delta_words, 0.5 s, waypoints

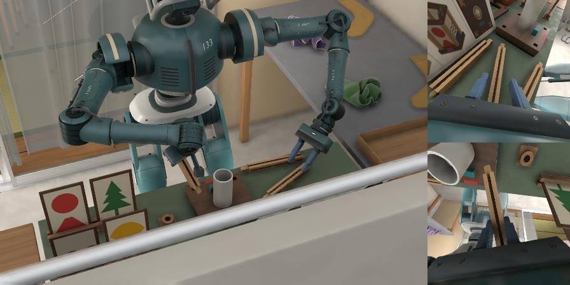R -97 1165 1260, -19 82 53, -78 20 -59, 23. L 272 1316 1389, -54 65 -53, -70 0 71, 46. Base. Camera 1378, 0 66 75, 100 0 0

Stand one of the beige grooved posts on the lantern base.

R right 33 down 16 away 31 tipaway 13 cw 10 tipleft 14 close 23 L up 1 B501500500
